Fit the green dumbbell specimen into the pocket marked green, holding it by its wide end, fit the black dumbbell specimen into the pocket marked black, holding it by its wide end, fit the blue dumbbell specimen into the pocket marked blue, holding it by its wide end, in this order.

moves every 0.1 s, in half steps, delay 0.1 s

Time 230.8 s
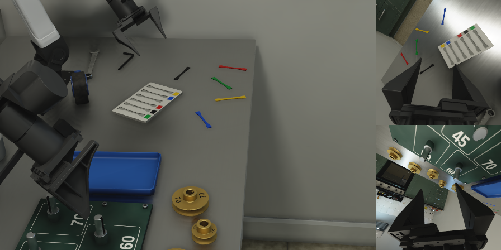C533 R452659440560580494453541578075 L473660597555574460416547473075

hold
L506496499506506499500
L514488497512518496500
L532484499525534488500
L554484505540554476486
L566490505551568467500
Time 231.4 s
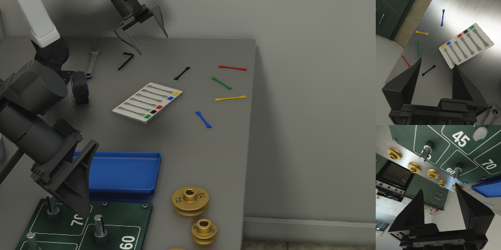C533 R452659440560580494453541578075 L476659596553574459416550481064

L568502502556576463500
L568510499558580459500
L566514498558582459500
L566514498558584459500
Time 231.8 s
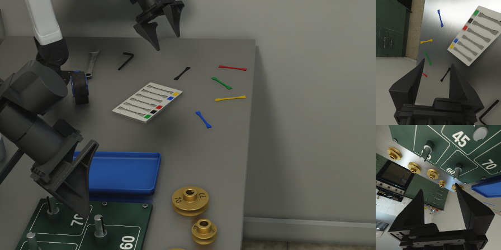C533 R452659440560580494453541578075 L485658595550575457425562521061

L565514500558584459500
L562516500557586458500
L558518500555586460500
L554522498555588460500
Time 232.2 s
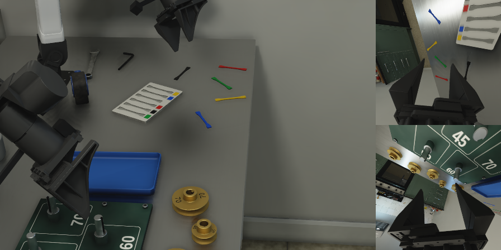C533 R452659440560580494453541578075 L494659593548576457452564560061

L554526498554588462500
L554528495553588461500
L555528496553588461500
L559528498551588459500
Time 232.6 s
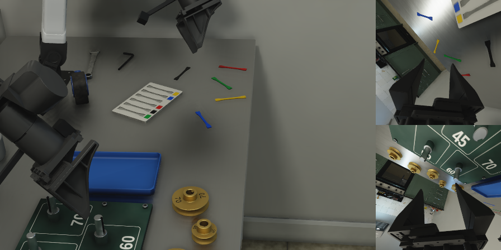C533 R452659440560580494453541578075 L503661591545577456493553585061

L566526498552588458500
L569528500552588455500
L572530500552590455500
L569534498552590455500
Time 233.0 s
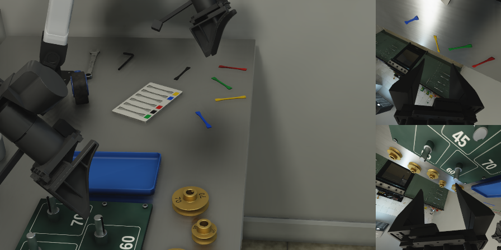C533 R452659440560580494453541578075 L512664589543578455535531588061

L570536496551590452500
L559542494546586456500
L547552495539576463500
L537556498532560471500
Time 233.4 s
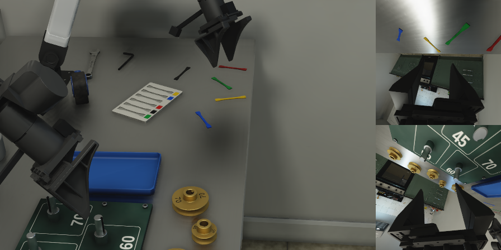C533 R452659440560580494453541578075 L518669588540580455570505571061

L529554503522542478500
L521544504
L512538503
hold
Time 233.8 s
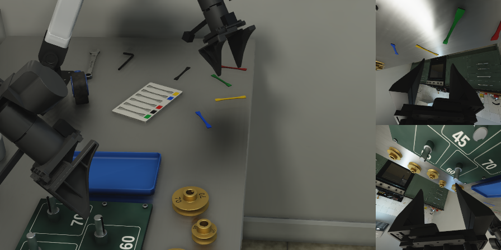C533 R452659440560580494453541578075 L522674587539580454583491556061

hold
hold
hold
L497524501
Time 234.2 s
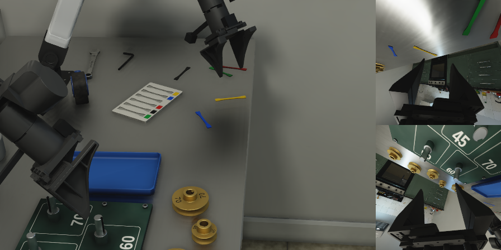C533 R452659440560580494453541578075 L523674588540579454584489554061

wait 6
L494528501500502507500
L492536504496502509500
L491552506495502511500
L491566506495504511464
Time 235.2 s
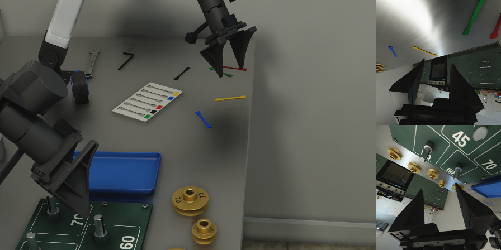C533 R452659440560580494453541578075 L523675588540580455584489554061

L494564506
L494556506497502508500
L496544502
hold
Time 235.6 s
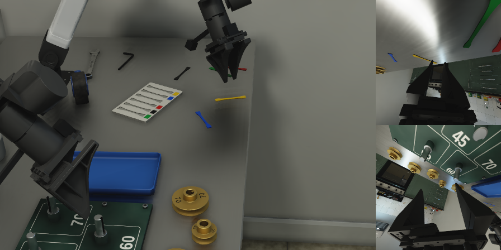C533 R452659440560580494453541578075 L522682589536581453584493553025

hold
hold
hold
hold
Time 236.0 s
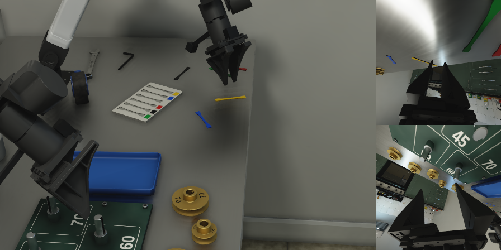C533 R452659440560580494453541578075 L522683589536581453584493553025

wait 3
L498494513500494500500
L503472528501486498500
L507468555502476497500
L513472578503468495500
L513484585502466497500
L513496578502468497500
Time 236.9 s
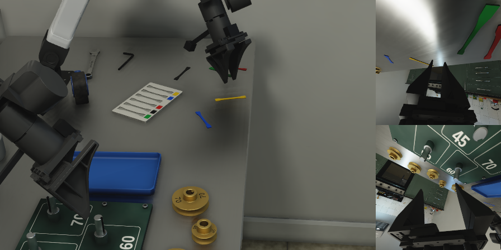C533 R452659440560580494453541578075 L522682594538581456581494559025

L511506555501476498500
L507514533
L505516518
hold
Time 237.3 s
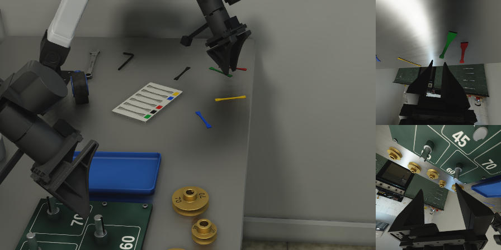C533 R452659440560580494453541578075 L523682603544581461573494568025

hold
hold
L497516505
hold
hold
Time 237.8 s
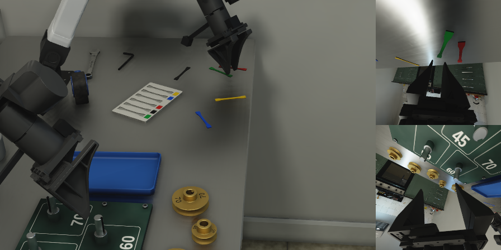C533 R452659440560580494453541578075 L524682604545581462572493569025

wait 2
L502522501500496500500
L506528499498496499500
L501532498
L494536498498496503500
L488540499498498506500
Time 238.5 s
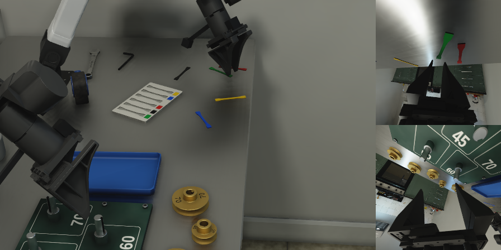C533 R452659440560580494453541578075 L525683604546580462571492570025

L487542501499498509500
L490540501
hold
hold
L492536502498498506496
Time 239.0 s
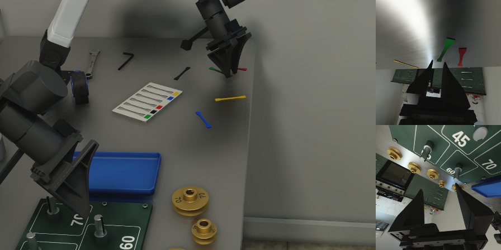C533 R452659440560580494453541578075 L524685604546580462571493570025

hold
L492536502498498506496
L492534502500500507496
L492534502500500507496
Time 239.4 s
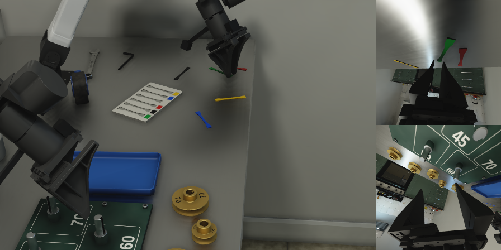C533 R452659440560580494453541578075 L524685604546580462571493570017

L492534502500500507496
L492534502500500507496
L492534502500500507497
L492534502500500507497
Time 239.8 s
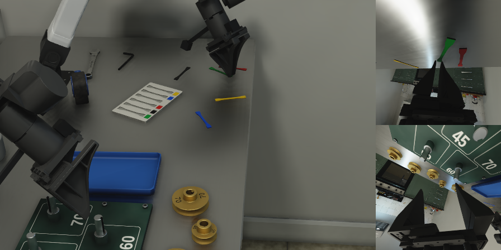C533 R452659440560580494453541578075 L524685604546580461571493570011

hold
L492534502500500507497
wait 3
L491490499501498503500
L488450492499498497500
L466436472499494494500
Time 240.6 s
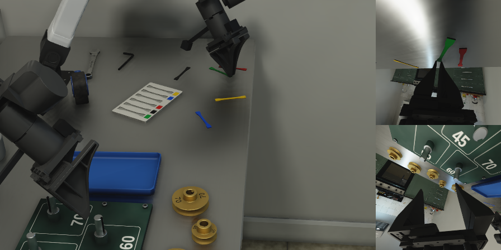C533 R452659440560580494453541578075 L524685604546580461571493570009

L436428448498490492500
L410432426498488489500
L399448409496486488500
L402466409494484487500
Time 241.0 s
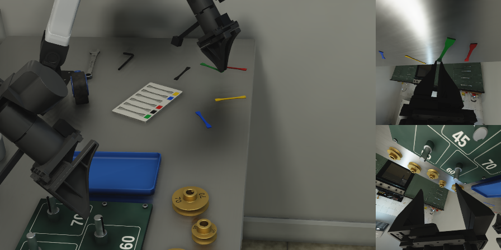C533 R452659440560580494453541578075 L517678598548579462570493571009

L406478414494482487500
L408480418494478484500
L411478417495478482500
L409478416493476481500
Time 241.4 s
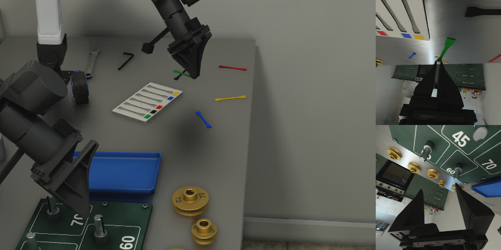C533 R452659440560580494453541578075 L499675583551577461567492573009

L411482417492476483500
L411490417492474483500
L414500419491474484500
L426508431492472487500
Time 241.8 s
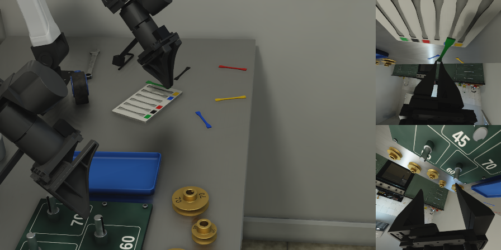C533 R452659440560580494453541578075 L483673568557572461564490576009

L442514450491472489500
L464520471494474494500
L484526487
L498522499498482496500
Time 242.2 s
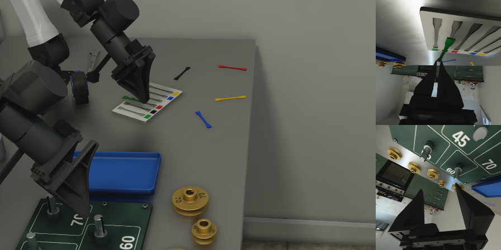C533 R452659440560580494453541578075 L471675557561570463560490579009

L506514502
hold
hold
hold
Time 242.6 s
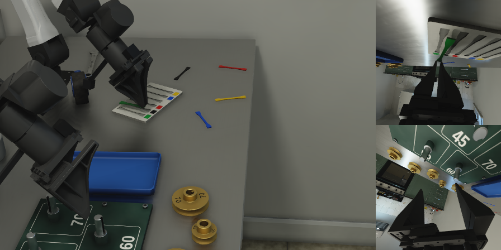C533 R452659440560580494453541578075 L470677557564569466555490583009

hold
hold
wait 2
L503510492500496500500
L506510484500492500500
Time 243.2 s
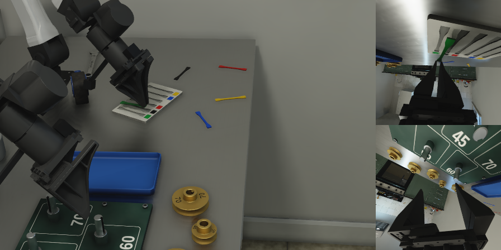C533 R452659440560580494453541578075 L471677557565568466554490584009

L507512483501492503500
L508508484
L512498489498492499500
hold
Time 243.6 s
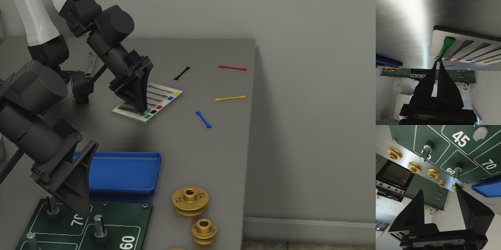C533 R452659440560580494453541578075 L470680556563571469553490584009

hold
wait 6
L504498493498498499500
L497506498502500501500
L493510496502502504500
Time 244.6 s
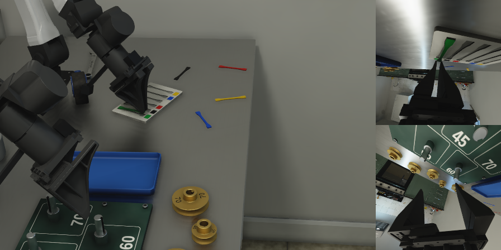C533 R452659440560580494453541578075 L470680556564571470551490585009

L492510494
L489512498504504505500
L487512501504502505500
L489510502504502505500
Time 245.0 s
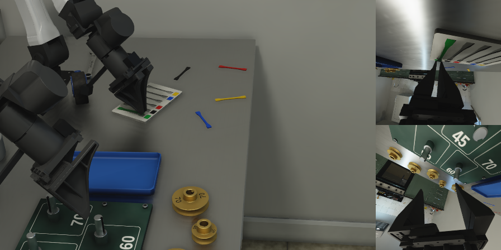C533 R452659440560580494453541578075 L469681555563572470552490585009

L489510505
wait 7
L488516507507500507500
L487520508
L487522508508500510500
L490522508508500510506
L495508504504500505500
L501492498498500499500
